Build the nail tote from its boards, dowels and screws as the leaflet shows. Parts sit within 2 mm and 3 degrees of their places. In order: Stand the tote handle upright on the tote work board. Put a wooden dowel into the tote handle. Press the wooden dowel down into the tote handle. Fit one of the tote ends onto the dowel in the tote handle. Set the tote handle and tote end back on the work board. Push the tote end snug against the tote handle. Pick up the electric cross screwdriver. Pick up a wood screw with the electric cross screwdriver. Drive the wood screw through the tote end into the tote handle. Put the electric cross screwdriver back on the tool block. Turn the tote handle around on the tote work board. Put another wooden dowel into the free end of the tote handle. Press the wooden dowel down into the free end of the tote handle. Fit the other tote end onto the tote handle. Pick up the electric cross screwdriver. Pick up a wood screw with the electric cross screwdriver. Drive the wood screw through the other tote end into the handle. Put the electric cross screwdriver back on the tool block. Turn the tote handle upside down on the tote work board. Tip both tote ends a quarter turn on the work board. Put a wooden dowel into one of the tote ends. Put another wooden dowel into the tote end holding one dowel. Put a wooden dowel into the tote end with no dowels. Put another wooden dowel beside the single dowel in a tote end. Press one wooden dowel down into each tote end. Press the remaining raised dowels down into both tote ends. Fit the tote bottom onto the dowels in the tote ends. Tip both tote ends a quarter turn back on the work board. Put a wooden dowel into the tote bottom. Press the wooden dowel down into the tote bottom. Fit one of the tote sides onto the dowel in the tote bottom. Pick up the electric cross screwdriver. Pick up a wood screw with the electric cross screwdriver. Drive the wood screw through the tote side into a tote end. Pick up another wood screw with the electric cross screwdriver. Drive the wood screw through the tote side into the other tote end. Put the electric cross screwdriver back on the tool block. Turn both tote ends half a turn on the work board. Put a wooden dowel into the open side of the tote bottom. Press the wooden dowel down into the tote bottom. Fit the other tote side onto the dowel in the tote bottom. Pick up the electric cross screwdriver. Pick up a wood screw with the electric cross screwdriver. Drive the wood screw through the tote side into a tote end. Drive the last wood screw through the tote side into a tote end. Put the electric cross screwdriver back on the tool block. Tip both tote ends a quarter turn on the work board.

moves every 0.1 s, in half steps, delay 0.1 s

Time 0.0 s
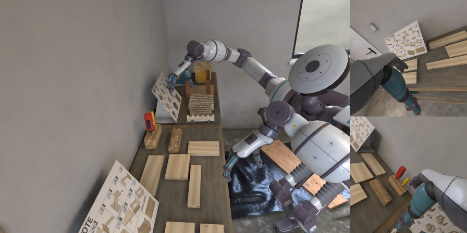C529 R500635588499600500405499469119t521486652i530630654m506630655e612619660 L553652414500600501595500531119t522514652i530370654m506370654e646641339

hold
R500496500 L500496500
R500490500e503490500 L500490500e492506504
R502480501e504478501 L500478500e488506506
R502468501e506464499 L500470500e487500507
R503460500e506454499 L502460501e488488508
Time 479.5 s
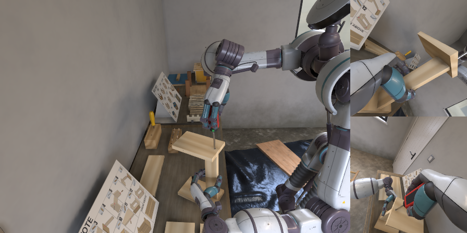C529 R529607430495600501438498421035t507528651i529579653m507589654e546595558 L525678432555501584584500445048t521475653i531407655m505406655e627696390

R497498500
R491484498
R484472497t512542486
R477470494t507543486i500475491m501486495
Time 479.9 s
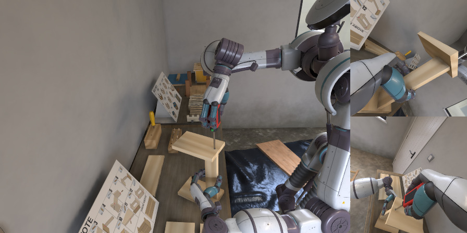C529 R529606430496600502437499422036t515527652i529581654m506586654e546594557 L525678432555501584584500445048t521475653i531407655m505407655e627696390

R474478494t505542486
R483488496
R493496499t504542486
hold
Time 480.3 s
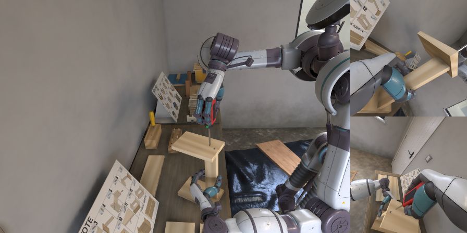C529 R524601429496600502437500423036t515527652i529581654m506586654e545591555 L524678432554501584584500446048t521476653i531407655m504407655e627696390

hold
Rt504542486
hold
R500502500
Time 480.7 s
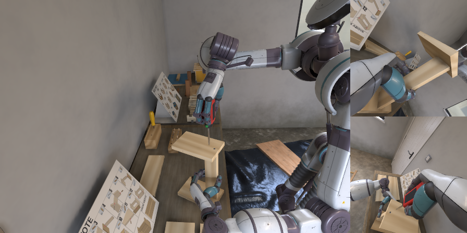C529 R524601429496600502437499423036t513527652i529581654m506587655e545591555 L525678432554501584584500446048t521476653i531407655m504407655e627696390

R502504501t505541487m500484495
hold
hold
hold
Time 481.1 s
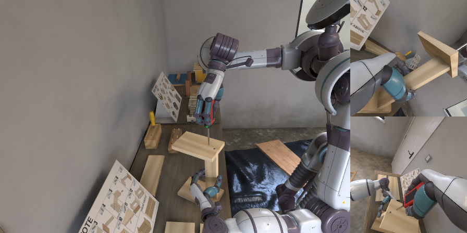C529 R524602429496600502436499423036t510528652i529580654m506587655e545591555 L525678432554501584584500446048t521476653i531407655m504407655e627696390

hold
hold
R492496514500504500500
R481492531500508500500
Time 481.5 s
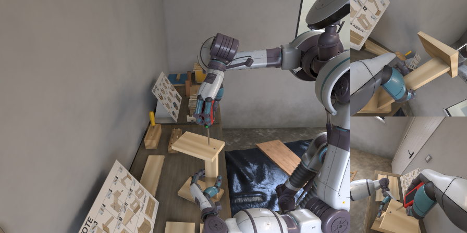C529 R524602429496600502436499423035t509528651i529580654m506588655e545591555 L525678432554501584584500446048t521476653i531407655m504407655e627696390

R462486557500514500500
R450482575500520500500t506541487i501477491
R440478590500524500500
R438476594500524500500e519486566
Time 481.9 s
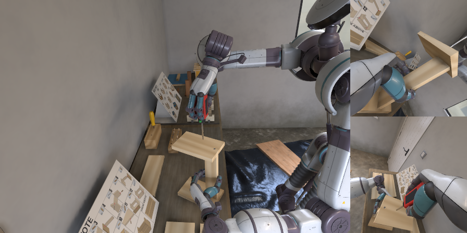C529 R517599439496600503430499429035t509528651i529580654m506588655e547590562 L525678431554501584584500446048t521476653i531407655m504407655e627696390

R435476597500524500500e521484566
R435476597500526500500e521484563
R435478597500526500500e520488558
R435478597500526500500e520488552
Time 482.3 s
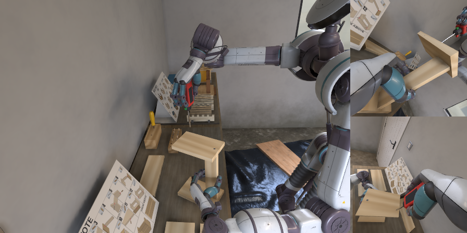C529 R505595458497600502419499442035t507528651i531579654m507588655e551588575 L525678432554501584584500446048t521476653i531407655m504407655e627695390

R435474597502524501500e521486548
R436476595502524501500e521486545
R438486594502526501500e520492542
R439500592499526502500e520498539
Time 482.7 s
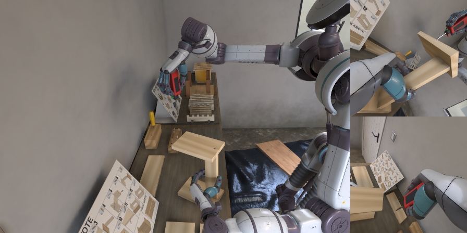C529 R492590477498600502410499457035t507528651i531579654m507588655e555586585 L525678432554501584584500446048t521476653i531407655m504407655e627695390

R444522586499526502500
R446544580500526500500
R450566575502526501500 Li499528493m501516496
R451572574502524501500
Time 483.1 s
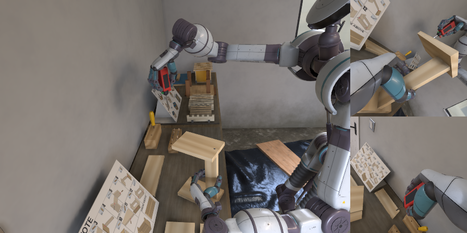C529 R480594495498600502404499474035t507528651i531579654m507588655e559588593 L525678432554501584584500446048t522476653i531407655m504407655e627695390

R452578572500524500500
R452578572500526500500e520534526
R454580570499526502500e518532525
R452576572500526503500e518532522
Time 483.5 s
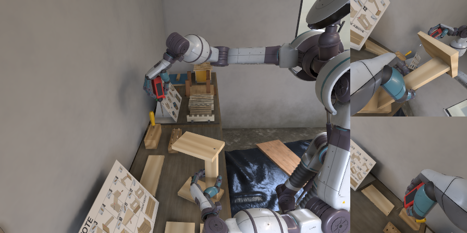C529 R470610510499600502400499491035t507528651i531579654m507588655e563596598 L525678432554501584584500446048t522476653i530407655m505407655e627695390

R452580572502524501500t509540488m500482494e516534515
R451576574502524501500e514532511
R452578572500526500500e512532507
R454580570500526500500e509532505
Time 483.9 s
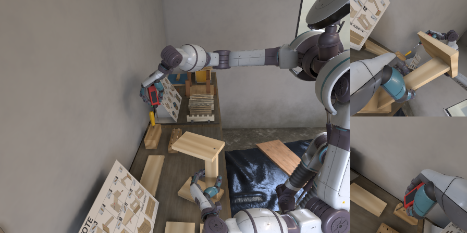C529 R460625525499600502400499508035t508528651i531579654m508588655e566602601 L525678432554501584584500446048t522476653i530407655m505407655e627695390

R454578570499526502500e507530501
R452578569500524503500e504528498
R453576568500524503500e502528494
R457576563502522501500e500528490
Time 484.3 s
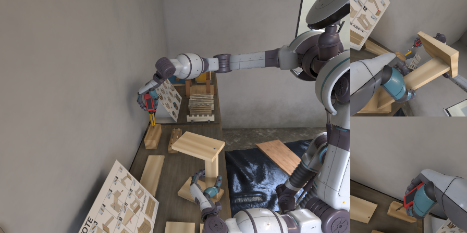C529 R451641539499600501403499526035t508528651i531579654m508588655e568608602 L525678432554501584584500446048t522476653i530407655m505407655e627695390

R467568548500518500500e500526490
R478560531500512500500e500522490
R490544512e502518494
R497526503e504512498
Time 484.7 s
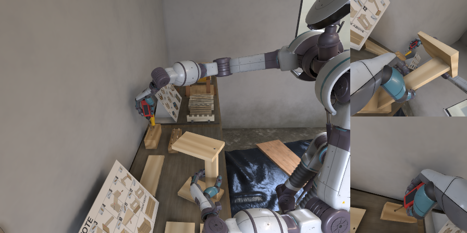C529 R444656550500600501407500538035t508528651i531579654m508588655e567613600 L525678432554501584584500446048t522476653i530407655m505407655e627696390

R501510498e503506500
R503504500502500501500e502502501
hold
R500498500
